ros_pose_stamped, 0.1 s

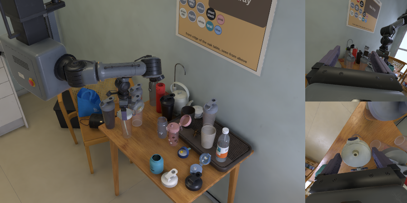R 330 -221 192, 0 0 -100, 76 65 0, 94. L 311 147 354, 70 -69 17, -70 -71 0, 94. Base. Camera -643 -1297 1410, 59 52 -62, 65 -76 -2
right_pose: {position: {x: 0.3300, y: -0.2215, z: 0.1920}, orientation: {x: -0.416, y: -0.909, z: 0.000, w: 0.001}}
right_gripper: {position: 0.0935}
left_pose: {position: {x: 0.3111, y: 0.1471, z: 0.3536}, orientation: {x: 0.595, y: -0.246, z: 0.708, w: 0.291}}
left_gripper: {position: 0.0939}
base: {forward: 0.0000, left: 0.0000, turn_left: 0.000}

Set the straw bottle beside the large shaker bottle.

right_pose: {position: {x: 0.3299, y: -0.2215, z: 0.1860}, orientation: {x: -0.416, y: -0.909, z: -0.001, w: 0.000}}
left_pose: {position: {x: 0.3113, y: 0.1470, z: 0.3537}, orientation: {x: 0.595, y: -0.246, z: 0.708, w: 0.291}}
